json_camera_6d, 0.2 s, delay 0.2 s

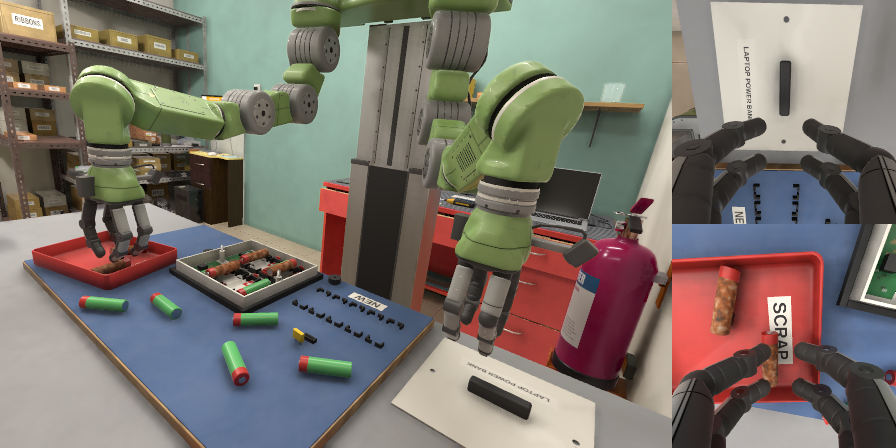R -382 45 604, -10 95 29, 91 20 -35, 19, tips 18 -18 147, 18 17 146, -18 15 146, -18 -21 146. L 171 127 419, -8 95 29, -61 18 -77, 31, tips 19 24 147, 18 -24 147, -18 -24 146, -18 24 146. Base. Camera 314, 9 -96 -28
{"right": {"position": [-0.382, 0.045, 0.604], "rotation": [0.396, -0.227, 0.890, 0.912, 0.205, -0.354], "gripper": 0.019, "thumb": [0.018, -0.018, 0.147], "index": [0.018, 0.017, 0.146], "middle": [-0.018, 0.015, 0.146], "ring": [-0.018, -0.021, 0.146]}, "left": {"position": [0.171, 0.127, 0.419], "rotation": [0.790, 0.239, -0.565, -0.607, 0.179, -0.774], "gripper": 0.031, "thumb": [0.019, 0.024, 0.147], "index": [0.018, -0.024, 0.147], "middle": [-0.018, -0.024, 0.146], "ring": [-0.018, 0.024, 0.146]}, "base": [0.000, 0.000, 0.000]}

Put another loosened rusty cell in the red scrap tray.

{"right": {"position": [-0.287, 0.040, 0.611], "rotation": [0.510, -0.200, 0.837, 0.836, 0.345, -0.427], "gripper": 0.023, "thumb": [0.018, -0.020, 0.147], "index": [0.018, 0.019, 0.146], "middle": [-0.018, 0.019, 0.146], "ring": [-0.018, -0.020, 0.146]}, "left": {"position": [0.171, 0.127, 0.419], "rotation": [0.790, 0.240, -0.564, -0.607, 0.178, -0.774], "gripper": 0.031, "thumb": [0.019, 0.023, 0.146], "index": [0.018, -0.024, 0.147], "middle": [-0.018, -0.023, 0.146], "ring": [-0.018, 0.023, 0.146]}, "base": [0.000, 0.000, 0.000]}
